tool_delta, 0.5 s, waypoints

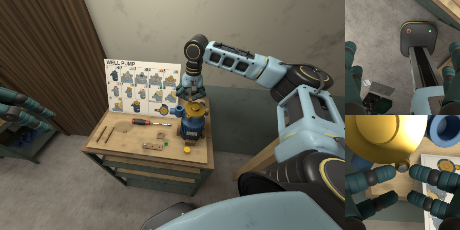R 79 383 433, 0 100 0, -100 0 4, 12, tips 19 -14 109, 19 14 109, -19 13 109, -19 -13 109. L -305 186 123, 0 100 0, 91 0 41, 112, tips 19 66 131, 19 -66 131, -19 -66 131, -19 66 131. Base. Head -24 49. Camera 1392, 0 75 66, 100 0 0

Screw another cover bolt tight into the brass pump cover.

R513518500500500357501t500500500i500500500m500500499r500500499 L500500500 B500500500
